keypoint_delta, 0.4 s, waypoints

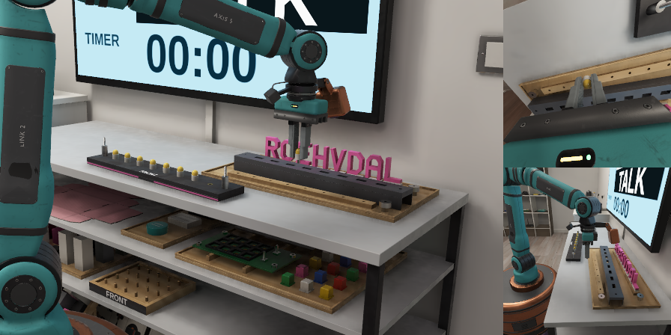R 112 302 1288, 0 100 0, -79 1 62, 15. Base. Camera 416, 1 25 97, 100 -3 0

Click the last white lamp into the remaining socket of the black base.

R332504548487500510512500492 B500500500
